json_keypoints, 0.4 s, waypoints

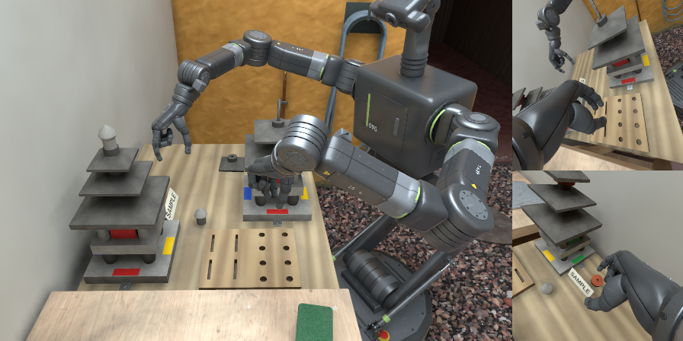R 661 -199 153, 0 34 -94, 100 -2 -1, 42, tips 15 8 124, 15 86 126, 7 44 75, -10 40 66, -21 39 60. L 536 149 196, 0 0 -100, -1 100 0, 20, tips 15 -29 125, 23 -64 125, 7 -64 125, -10 -40 66, -21 -39 59. Base. Camera 857 695 700, -37 -74 -56, -89 45 0
{"right": {"points": [661.1, -239.9, 265.4, 629.8, -198.5, 152.8, 692.0, -199.4, 152.3], "thumb": [15.1, 7.8, 124.4], "index": [14.8, 86.0, 125.8], "middle": [6.7, 44.0, 74.5], "ring": [-9.7, 40.1, 66.0], "little": [-21.1, 38.9, 59.5]}, "left": {"points": [535.4, 148.9, 316.5, 535.3, 168.6, 196.4, 535.9, 128.6, 196.5], "thumb": [14.6, -29.0, 124.9], "index": [23.4, -64.0, 125.5], "middle": [6.7, -64.0, 125.3], "ring": [-10.3, -40.4, 66.3], "little": [-21.1, -39.1, 59.3]}, "base": [0.0, 0.0, 0.000]}

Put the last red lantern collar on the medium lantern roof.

{"right": {"points": [734.2, -263.0, 151.5, 705.4, -220.3, 38.7, 767.1, -224.1, 38.5], "thumb": [15.6, 7.7, 124.4], "index": [14.8, 86.2, 125.8], "ring": [-9.8, 40.2, 65.5], "little": [-20.7, 38.9, 59.5]}, "left": {"points": [535.2, 148.9, 316.6, 535.1, 168.8, 196.6, 535.7, 128.5, 196.7], "thumb": [14.7, -28.7, 124.0], "index": [23.3, -64.2, 125.5], "middle": [6.7, -63.8, 125.9], "little": [-21.5, -39.1, 58.7]}}
